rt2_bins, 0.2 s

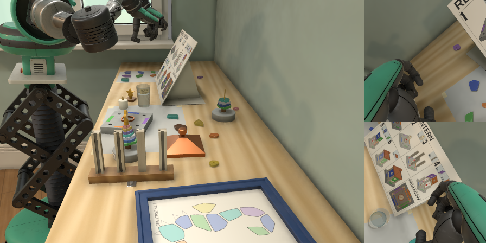R 367 -141 1072, -1 0 -100, 91 42 -1, 30, tips 16 16 107, 16 78 108, 6 44 74, -10 40 66, -22 39 59. L 580 435 1034, -1 0 -100, -94 33 1, 25, tips 16 -19 106, 16 -75 108, 6 -44 74, -10 -40 66, -22 -39 60. Base. Camera 80 -1322 1268, 32 86 -40, 94 -35 0

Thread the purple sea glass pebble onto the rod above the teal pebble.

0 128 128 128 128 128 128 176 128 128 128 128 128 128 128 128 128 128 128 128 128 128 128 128 128 128 128 128 128 187 128 128 128 128 128 128 128 128 128 128 128 128 128 128 128 128 133 125
